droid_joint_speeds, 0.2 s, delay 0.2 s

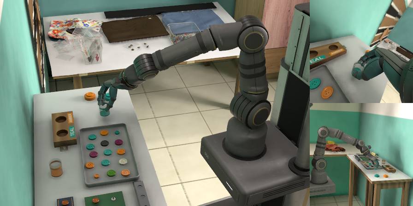R joints -8 0 -26 114 -40 32 98, 490 -184 55, 43 9 -90, 21 -98 0, 28, tips 12 19 104, 17 58 106, 3 59 105. Torso joints 332. Base. Camera 758 931 847, -30 -76 -57, -93 37 0

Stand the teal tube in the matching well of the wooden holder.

[0.07, 0.74, 0.18, -1.01, 0.44, 0.33, -0.18, 0.84, 0.000, 0.000, 0.000, 0.000, 0.000, 0.000, 0.000, 0.000, 0.000, 0.000, 0.000, 0.000, 0.00]
